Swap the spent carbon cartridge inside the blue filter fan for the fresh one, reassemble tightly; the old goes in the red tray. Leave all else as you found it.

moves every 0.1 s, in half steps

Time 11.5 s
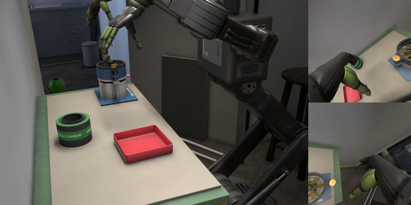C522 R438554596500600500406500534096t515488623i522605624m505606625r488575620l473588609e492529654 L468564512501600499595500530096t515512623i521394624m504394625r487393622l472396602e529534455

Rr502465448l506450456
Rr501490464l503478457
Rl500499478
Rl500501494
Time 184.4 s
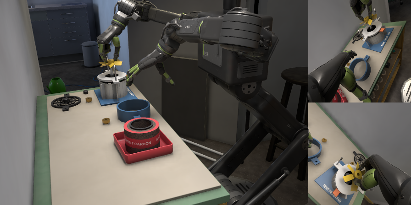C522 R449586563499600500415499447013t517526624i515565625m507545562r490543556l478542550e482550651 L491599516501600503597500477096t515529613i521377613m504377615r488377611l471382591e547541439

hold
hold
hold
R501500498500496500500
R502504497502492501500
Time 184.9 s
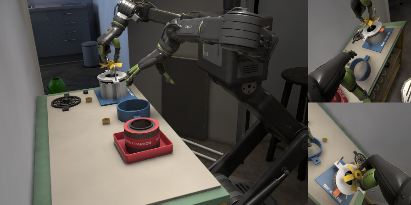C522 R449587563499600500416499446014t517526624i515564625m507546562r490543556l478542550e482550651 L491599516501600503597500477096t515529613i521377613m504377615r488377611l471382591e547541439

R503508499502492501500
R503512499
R502514501
R503514499
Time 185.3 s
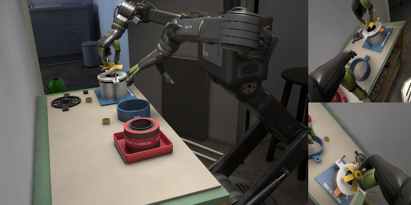C522 R449589563498600501418499443014t516526624i515564625m507546562r490543556l478542550e482551652 L491599516501600503597500477096t515529613i521377613m504377615r488377611l471382591e547541439

Rt500514496i502488496m500500501
Rt500517495i502486495
Rt501520494i503483494
R502506501t502523493i503481494
R502508501t502527491i504477491
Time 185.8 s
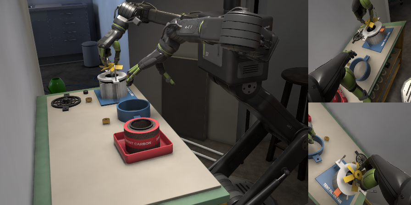C522 R449590563498600501418499443013t516526624i515564624m507545563r490543556l478542550e482552652 L491599516501600503597500477096t515529613i521377613m504377615r488377611l471382591e547541439

R502516501
R502526501i504476491
R502534501t503527491
R501538503
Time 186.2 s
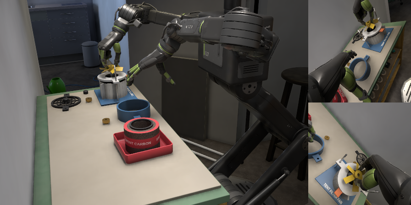C522 R449592563497600500418498443013t514526624i515564624m507545563r490543556l478542550e482553652 L491599516501600503597500477096t515529613i521377613m504377615r488377611l471382591e547541439

R501540503
R501538503
hold
hold
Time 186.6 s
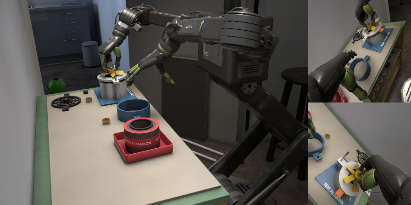C522 R449596563498600501418498443013t514526624i515564624m507545563r490543556l478542550e482555652 L491599516501600503597500477096t515529613i521377613m504377615r488377611l471382591e547541439

R501508503i505475490
R501502503
R503500499
Rt509526491i492477489
